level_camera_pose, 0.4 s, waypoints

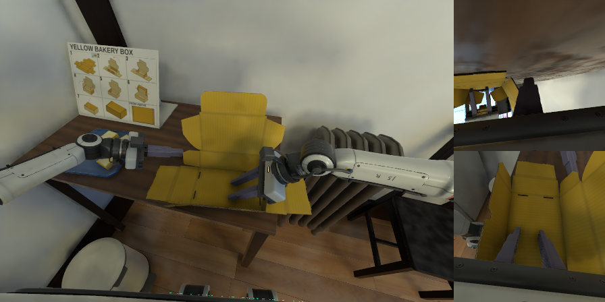R 22 468 253, -65 75 12, 18 0 98, 40. L -174 466 403, 88 40 26, -28 0 96, 0. Base. Head 3 49. Camera 1268, 0 75 66, 100 0 0
R506617313435575512518500598040 L457616351588540526472500596000 B500500500 E500500

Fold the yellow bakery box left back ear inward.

R506620313437576511518500598040 L462616342588541524474500597000 E501500
